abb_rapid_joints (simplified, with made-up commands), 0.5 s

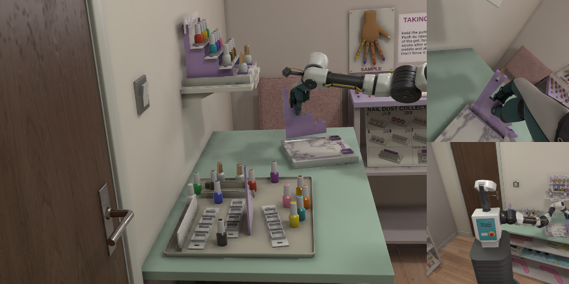R joints 37 54 52 12 -73 62, 418 -779 142, 10 -4 -99, 4 -100 4, 0, tips 15 38 125, 24 55 125, 7 52 125, -10 43 56, -22 41 51. Torso joints 332. Base. Camera 1047 1102 691, -15 -94 -31, -98 19 -8
MoveAbsJ [36.9,54.2,52.1,11.5,-72.6,61.6], v10, fine, tool0;
g_MoveTo 0.1;
Set_thumb [15.4,38.5,125.1];
Set_index [23.6,55.3,125.2];
Set_middle [7.0,51.9,125.3];
Set_ring [-9.9,43.0,56.2];
Set_little [-22.0,41.5,50.8];
Set_torso [332.4];
Set_base [0.0,0.0,0.0];

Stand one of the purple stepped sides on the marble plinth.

MoveAbsJ [40.6,52.7,47.2,10.7,-71.5,59.2], v40, fine, tool0;
g_MoveTo 0.5;
Set_thumb [14.2,54.7,119.1];
Set_index [22.3,49.2,122.9];
Set_middle [5.3,41.5,119.4];
Set_ring [-10.0,43.2,56.1];
Set_little [-21.7,41.5,50.7];
Set_base [0.0,-0.1,0.0];
